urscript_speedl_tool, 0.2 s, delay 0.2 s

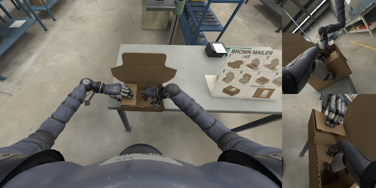R 52 622 329, 0 100 0, -80 0 60, 28, tips 16 26 124, 21 68 125, 4 69 125, -12 70 122, -27 72 109. L -92 574 317, 58 82 -5, -81 58 6, 64, tips 16 -9 125, 21 -87 125, 4 -89 126, -13 -84 121, -28 -86 109. Base. Head 0 59. Camera 1440, 0 85 52, 100 0 0

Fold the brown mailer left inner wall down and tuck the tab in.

speedl(in_tool([0.000, 0.000, 0.000, 0.00, 0.00, 0.00]), a=5) # right
rq_move(173) # right
set_thumb([-0.007, -0.004, 0.004]) # right
set_index([-0.001, 0.007, 0.003]) # right
set_middle([0.000, 0.000, 0.000]) # right
set_ring([0.000, 0.000, 0.000]) # right
set_little([0.000, 0.000, 0.000]) # right
speedl(in_tool([-0.024, 0.019, 0.016, -0.37, 0.05, 0.06]), a=5) # left
rq_move(143) # left
set_thumb([-0.004, -0.011, -0.005]) # left
set_index([0.002, 0.007, -0.006]) # left
set_middle([0.000, 0.015, -0.005]) # left
set_ring([0.000, 0.008, 0.000]) # left
set_little([0.000, 0.005, 0.000]) # left
set_base([0.000, 0.000, 0.00])
set_head([0.00, 0.00])
